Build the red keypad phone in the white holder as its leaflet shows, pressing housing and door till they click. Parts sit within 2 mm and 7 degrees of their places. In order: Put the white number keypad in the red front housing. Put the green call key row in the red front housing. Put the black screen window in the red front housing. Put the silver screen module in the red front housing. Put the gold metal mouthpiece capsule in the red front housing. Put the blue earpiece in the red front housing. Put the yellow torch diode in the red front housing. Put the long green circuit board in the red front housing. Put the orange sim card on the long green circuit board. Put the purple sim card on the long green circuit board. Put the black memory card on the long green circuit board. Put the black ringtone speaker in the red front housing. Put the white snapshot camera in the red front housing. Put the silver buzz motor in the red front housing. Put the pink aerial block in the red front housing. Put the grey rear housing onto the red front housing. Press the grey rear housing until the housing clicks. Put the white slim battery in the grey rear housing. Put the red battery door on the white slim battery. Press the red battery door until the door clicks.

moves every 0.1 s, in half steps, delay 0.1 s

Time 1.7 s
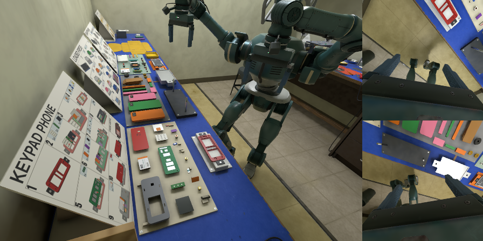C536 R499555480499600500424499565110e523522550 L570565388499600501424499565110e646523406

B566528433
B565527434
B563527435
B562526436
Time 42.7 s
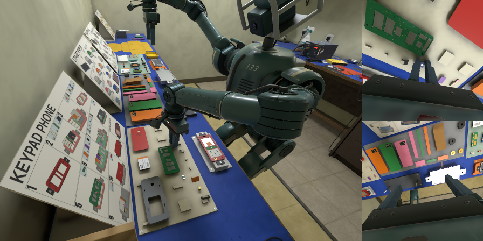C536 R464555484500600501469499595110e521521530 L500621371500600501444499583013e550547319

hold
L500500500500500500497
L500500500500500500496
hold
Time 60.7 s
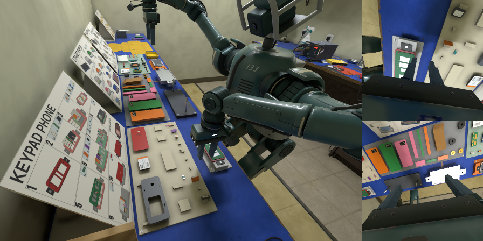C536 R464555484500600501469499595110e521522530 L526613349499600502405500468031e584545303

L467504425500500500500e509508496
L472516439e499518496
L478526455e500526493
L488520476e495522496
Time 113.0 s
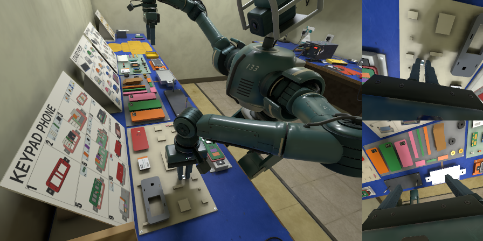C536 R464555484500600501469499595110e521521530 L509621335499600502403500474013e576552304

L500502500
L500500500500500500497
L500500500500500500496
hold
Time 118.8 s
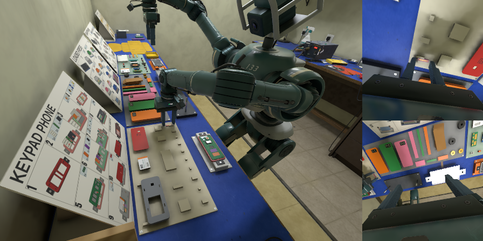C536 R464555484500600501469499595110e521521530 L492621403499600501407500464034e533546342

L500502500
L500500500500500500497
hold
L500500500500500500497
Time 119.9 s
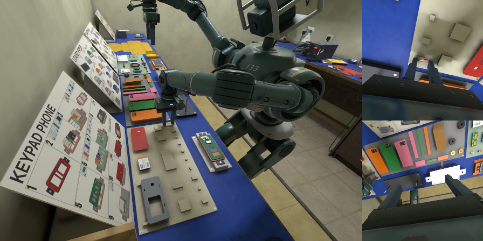C536 R464555484500600501469499595110e521521530 L493621403499600501407500464027e533546343

L521474488
L540480477
L559480463500502500500
L574480455
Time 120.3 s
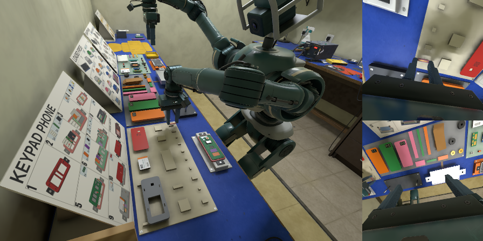C536 R464555484500600501469499595110e521521530 L498616399499600502407499464027e536543339

L579484452499504498500
L580488451
L580492451500502497500e562490446
L579498452500502497500
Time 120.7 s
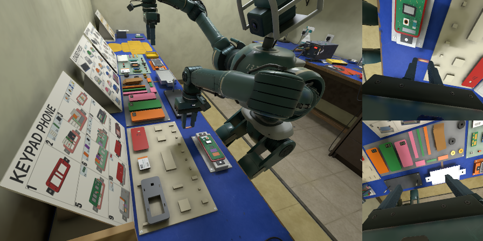C536 R464555484500600501469499595110e521521530 L516613389499600501406499466027e548540325

L567502460
L551506469499502498500
L527512483
L509516496
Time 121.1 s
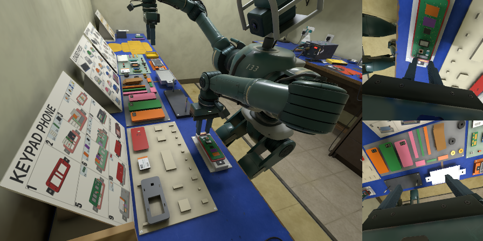C536 R464555484500600501469499595110e521521530 L528613381499600502406500467027e560540316

hold
L500504500
hold
hold
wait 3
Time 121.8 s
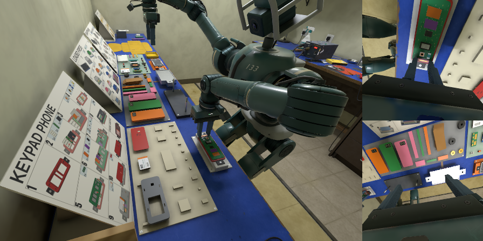C536 R464555484500600501469499595110e521521530 L529615381500600501405500467027e560541315

L500500500500500500505
hold
hold
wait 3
L500490500
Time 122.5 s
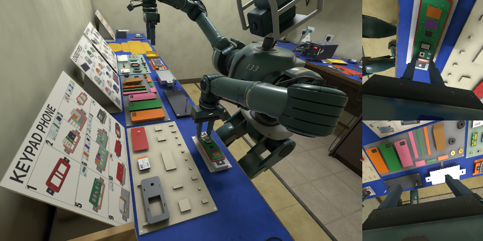C536 R464555484500600501469499595110e521521530 L529615381500600501405500467032e560541315

L498482497
L488486479
L476492458500500500530
L462496436
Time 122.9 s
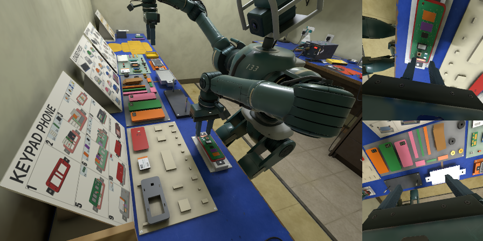C536 R464555484500600501469499595110e521521530 L528613379500600501405500468032e562541314

L453496420e535514477
L450498415e532512480
L448498416e523514484
L450500415500498500500e516514488
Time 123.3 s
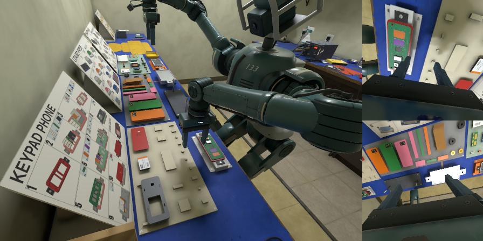C536 R464555484500600501469499595110e521522530 L517612361500600502405500468062e568544309

L451502417
L450504418
L448506416
L450508415
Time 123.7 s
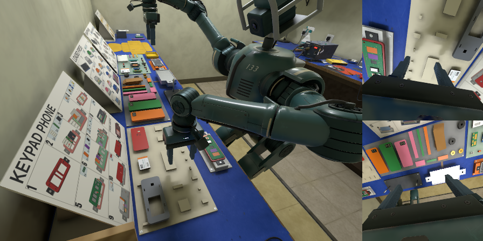C536 R464555484500600501469499595110e521522530 L505613343500600502406501467062e571547307

L448508416
L448510416
L451512420e473510510
L458512434e474506511
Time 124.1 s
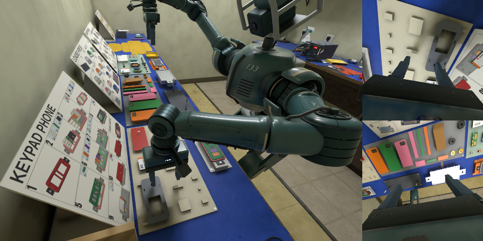C536 R464555484500600501469499595110e521522530 L494615324500600502406501467062e567550308

L467510450498498501500
L480506472
hold
hold
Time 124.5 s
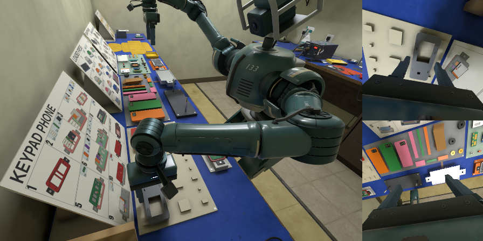C536 R464555484500600501469499595110e521521530 L488617315500600502406501466062e562552310

hold
hold
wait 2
L499506498
L499514498
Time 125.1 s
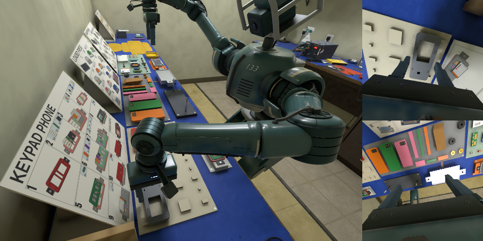C536 R464555484500600501469499595110e521521530 L488617315500600501406500466062e562552310

L500514500
L500510500
hold
hold
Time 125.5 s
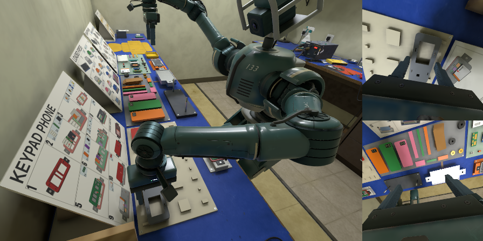C536 R464555484500600501469499595110e521521530 L488619315500600501406500466062e562553310

L500500500500500500497
hold
L500500500500500500497
hold
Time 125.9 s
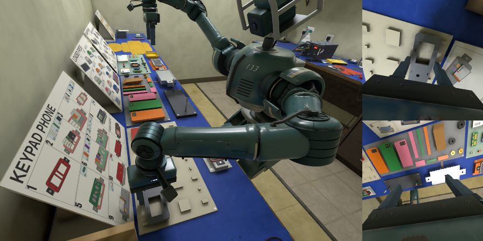C536 R464555484500600501469499595110e521521530 L488619315500600501406500466056e562553310

L500500500500500500497
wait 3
L501490502
L505480504
L517480517
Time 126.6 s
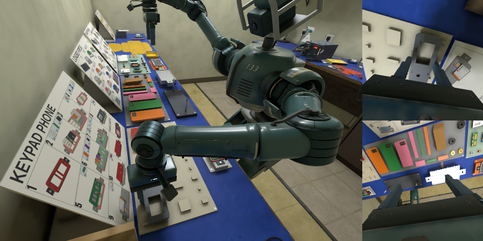C536 R464555484500600501469499595110e521521530 L488618315500600501406500466056e562553310

L533486536
L549488556
L561486569
L569486576500502500500e544486486
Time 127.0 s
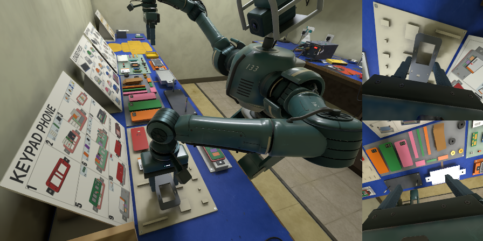C536 R464555484500600501469499595110e521521530 L497615324499600501406500466056e568551307

L569488576e539486490
L569492576e531490492
L569496576e525492494
L569496576
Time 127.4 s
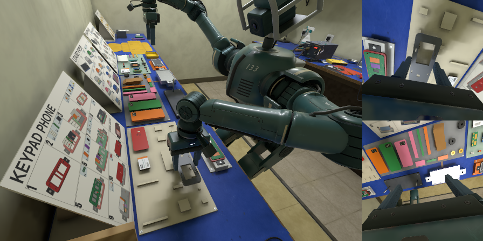C536 R464555484500600501469499595110e521522530 L512612341499600501406499467056e576548305

L567498578502502499500
L567498578
L566502573
L557506563
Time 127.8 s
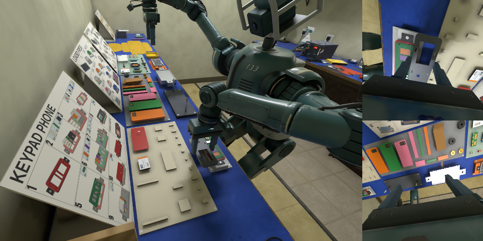C536 R464555484500600501469499595110e521522530 L527612357499600501405499468056e579547304

L542510549e487488506
L524512527
L506510508
L500506500
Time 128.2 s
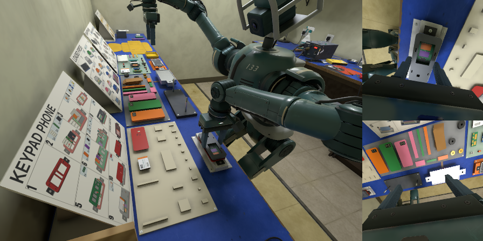C536 R464555484500600501469499595110e521521530 L535614366499600501405500468056e577545305

hold
L500500500
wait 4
L498504501
L498506501
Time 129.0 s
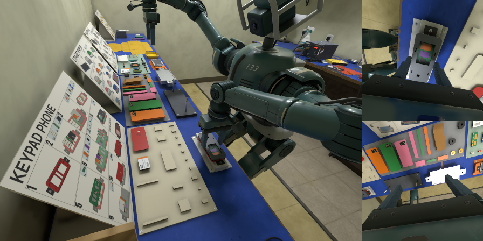C536 R464555484500600501469499595110e521521530 L535614366499600502405500468056e577545305

hold
L500502500
hold
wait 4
L500500500500500500505
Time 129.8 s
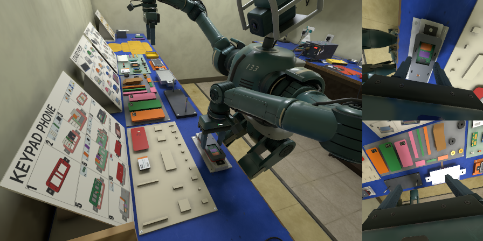C536 R464555484500600501469499595110e521521530 L535615366500600502405500468056e577546305

hold
hold
hold
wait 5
L500492500
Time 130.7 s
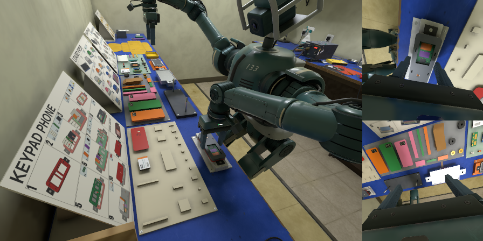C536 R464555484500600501469499595110e521521530 L535615366500600502405500468061e577546305

L497482500
L481484494
L464492487500500500460
L454502483500500500460
